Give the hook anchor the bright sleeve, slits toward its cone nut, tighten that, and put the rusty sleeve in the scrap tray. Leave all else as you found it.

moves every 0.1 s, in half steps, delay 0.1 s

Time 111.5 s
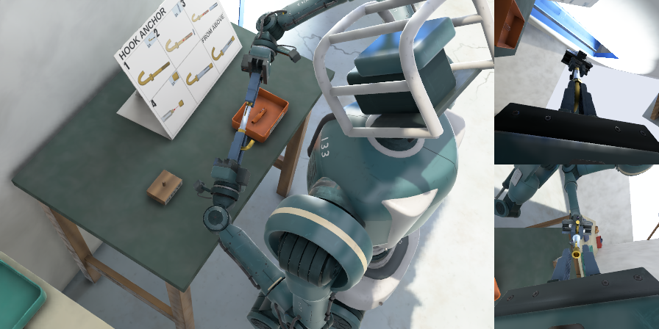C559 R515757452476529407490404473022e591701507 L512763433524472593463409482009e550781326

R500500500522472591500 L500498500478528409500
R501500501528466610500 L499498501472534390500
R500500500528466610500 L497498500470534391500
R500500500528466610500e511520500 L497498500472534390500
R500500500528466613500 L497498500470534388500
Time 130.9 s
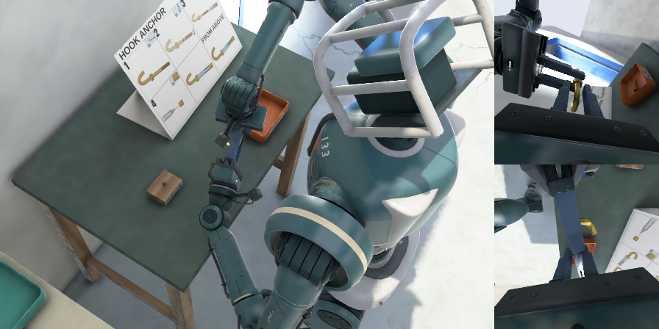C559 R512764437508596527403500526018e545683480 L510763433524472593519595524024e527778312

L488514451
R499502501 L485518443
R490516509499502501500 L484518441
R478532518494504503500 L485518443e507484458
R468548527488506505500 L486514450
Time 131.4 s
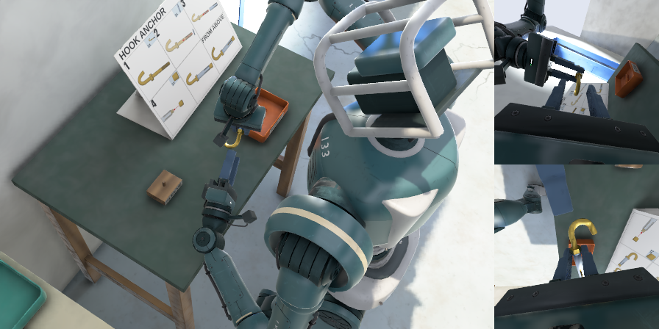C559 R510767439507596526404500527018e545685481 L507768417524472593519595524040e530775301

R461558531486508505500 L490512460
R458562534484510506500 L494506479
R455566536484510506500
R455568539484510506500
R455568536484510506500
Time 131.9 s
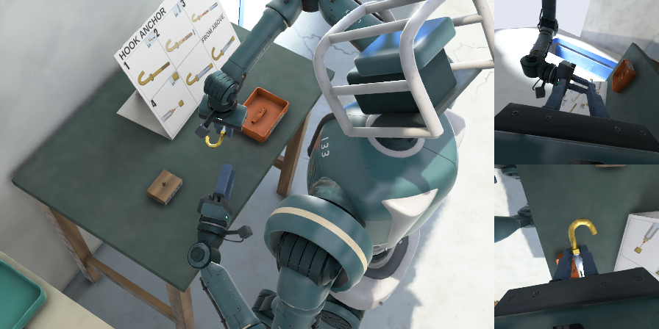C559 R498784448504599511406500535018e547699487 L505770412524472593519595524040e531773297

R458566534487510507500
R461568531488508505500
R468568524490506504500
R478566515491504502500
R488558508
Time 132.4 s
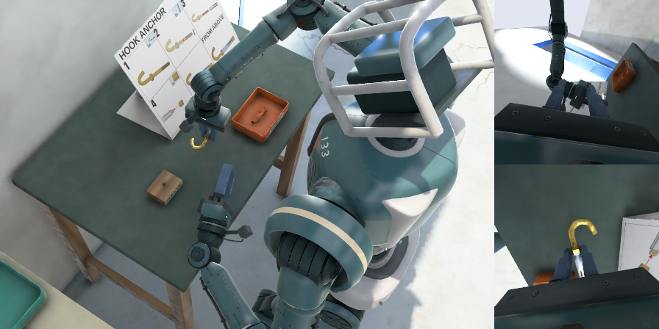C559 R489803456501600501409501541018e547713486 L505770412524472593519595524040e531773298

R496548501499502501500e491524487
R499532499
R500520500
R500508500
R500502500
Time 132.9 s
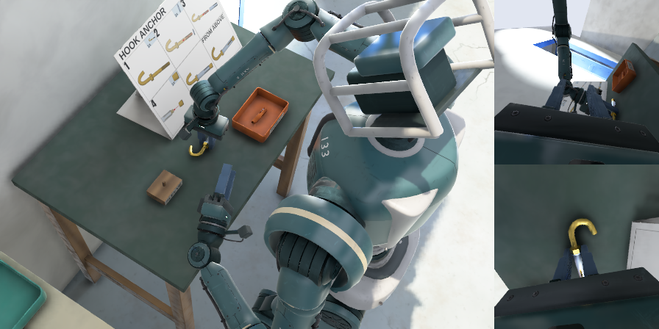C559 R488811456501600500409501542018e546717484 L505770412524472593519595524040e531773298

hold
hold
R500500500500500500517
hold
hold
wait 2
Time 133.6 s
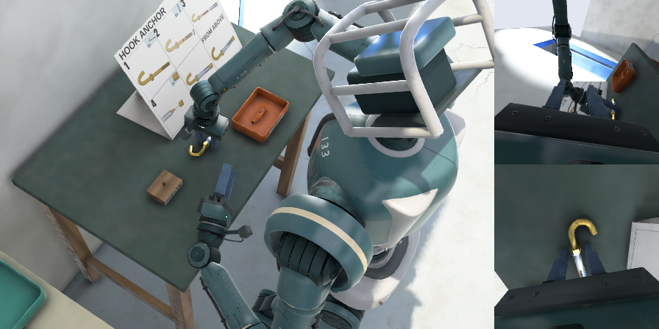C559 R488811456501600500409501542036e546717484 L505770412524472593519595524040e531773298

hold
R500492500
R500478500
R503460503
R508446506
R518434511
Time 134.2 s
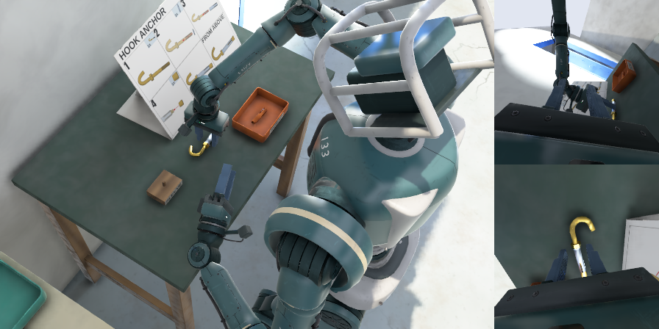C559 R489803457500600500409500542035e547713487 L505770412524472593519595524040e531773298

R528426515
R536422521
R541424524
R540430523
R533442518
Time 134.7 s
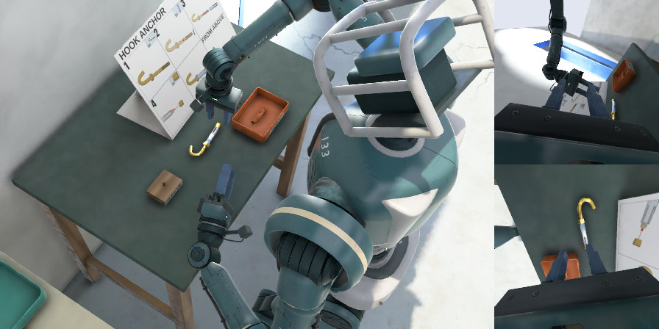C559 R499783462500600500409500542035e559700496 L505770412524472593519595524040e531773298

R522462512
hold
R503496500
hold
R500500500
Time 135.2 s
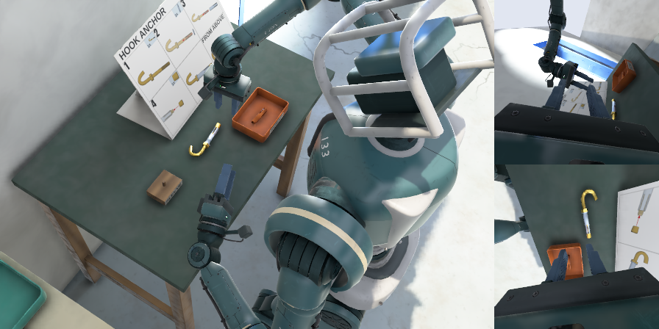C559 R502778464501600500409501542035e563697498 L505770412524472593519595524040e531773298

hold
hold
hold
hold
hold
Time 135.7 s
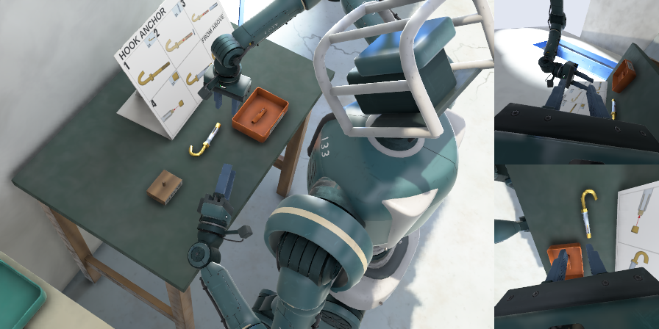C559 R502778464501600500409501542035e563697498 L505770412524472593519595524040e531773298

done
